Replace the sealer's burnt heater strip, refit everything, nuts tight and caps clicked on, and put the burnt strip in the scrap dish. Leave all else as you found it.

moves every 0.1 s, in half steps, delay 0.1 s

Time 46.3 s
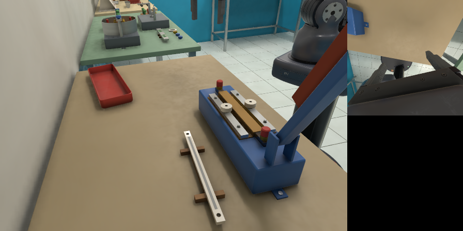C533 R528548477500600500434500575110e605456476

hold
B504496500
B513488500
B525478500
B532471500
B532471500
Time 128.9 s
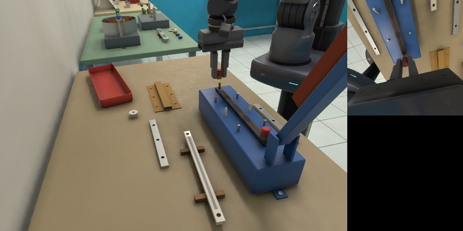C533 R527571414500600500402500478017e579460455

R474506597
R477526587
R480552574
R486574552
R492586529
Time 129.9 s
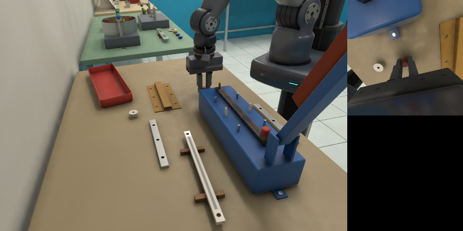C533 R521601437500600500402500478017e560469455

R502506501
hold
hold
R502504501500500500513
hold
hold
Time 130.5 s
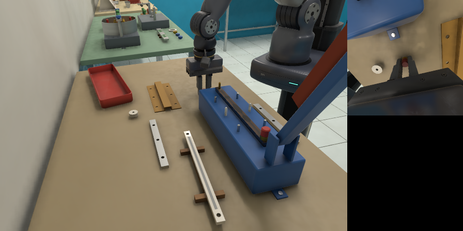C533 R521601437500600500402500478023e559469454

hold
R499482502
R499448502
R502418501
R503406497
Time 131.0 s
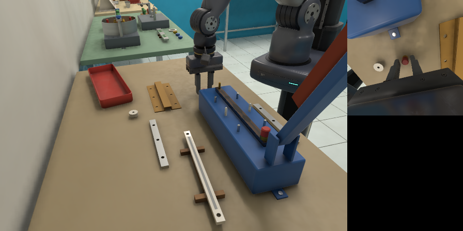C533 R521594437500600500402500478030e567464458

R505406485
R510410467
R515428446
R519452422
R522476408
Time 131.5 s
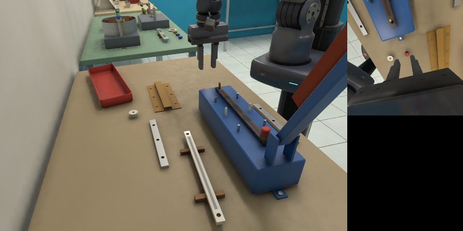C533 R524571427500600500402500478030e580458459

R524492402
R524498402
R524500404
R526500405
R526500403
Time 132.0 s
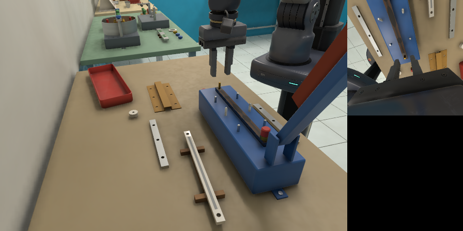C533 R530569400500600500402500478030e579462447

R524500402
R524500404
R524498402
R526498403
R526500405
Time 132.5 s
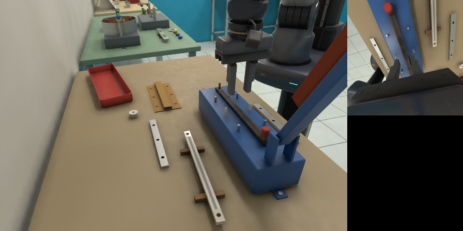C533 R536569373500600500402500478030e578470432

R524500404
R522502414
R519510428
R512512455
R504506482
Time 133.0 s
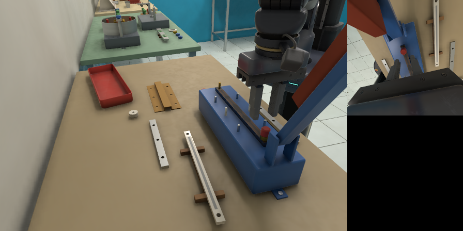C533 R542571350500600500402500478030e578480418

hold
hold
hold
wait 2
R501496504
hold
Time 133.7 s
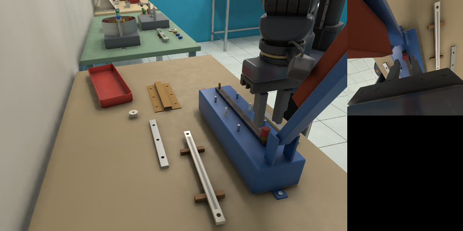C533 R542572348500600500402500478030e578480418

hold
hold
R499518502
R499536502
R499540502
